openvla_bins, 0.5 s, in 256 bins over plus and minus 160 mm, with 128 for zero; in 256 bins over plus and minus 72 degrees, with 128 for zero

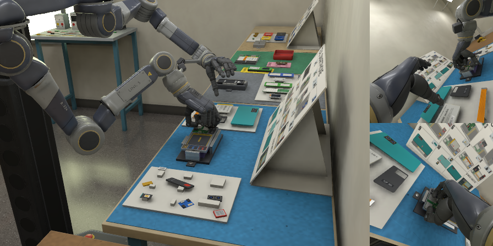R 55 20 1179, 5 91 40, 95 8 -29, 16, tips 17 25 106, 17 68 107, 6 44 74, -10 40 66, -21 39 60. L 122 -134 1308, 24 88 -42, -15 46 87, 96, tips 15 12 123, 21 -106 124, 4 -106 125, -13 -107 122, -28 -104 102. Base. Camera 528, -4 -91 -40

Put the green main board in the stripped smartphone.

128 112 121 128 128 128 43 128 128 128 128 128 128 128 128 128 128 128 128 128 128 128 128 128 128 128 128 128 255 128 128 128 128 128 128 128 128 128 128 128 128 128 128 128 128 128 128
